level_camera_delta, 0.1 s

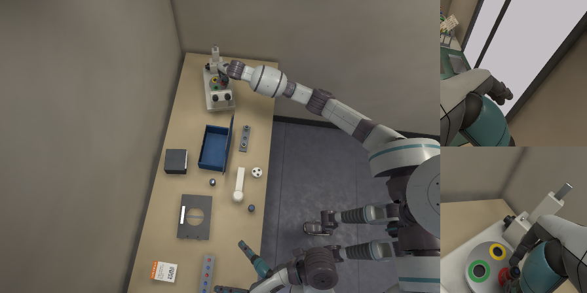R -5 1416 1002, -1 100 0, -37 -1 93, 14, tips 20 34 153, 26 80 155, 9 56 87. L 19 940 -4, -77 47 44, 49 -1 87, 119, tips 21 14 152, 30 -130 154, 6 -130 154. Base. Camera 1518, -2 92 38, 100 2 0

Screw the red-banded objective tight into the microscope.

R500500500500500500492t485507500i514494500m500500499 L500500500 B500500500
